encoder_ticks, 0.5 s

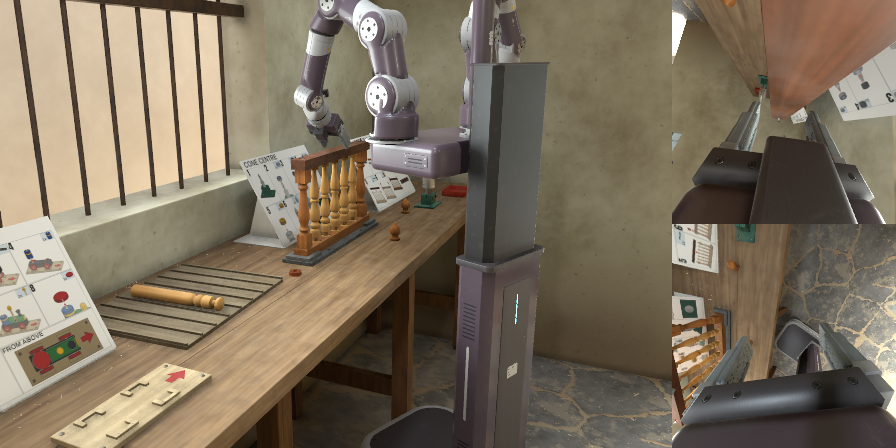R joints 75 -19 28 127 23 41 135, 176 -404 1213, 27 -1 -96, -71 -68 -19, 94. L joints 5 12 38 111 91 46 24, 425 57 1139, 30 -70 -65, 93 38 2, 66. Torso joints 875. Base. Camera -983 1287 1378, 73 -64 -26, -66 -75 -1
2906,1833,2364,3497,2308,2518,3583,94,2099,2184,2480,3308,3082,2571,2326,66,875,0,0,2048

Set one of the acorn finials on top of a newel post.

2906,1833,2364,3497,2308,2518,3584,94,2004,2111,2448,3338,2958,2500,2266,66,875,0,0,2048
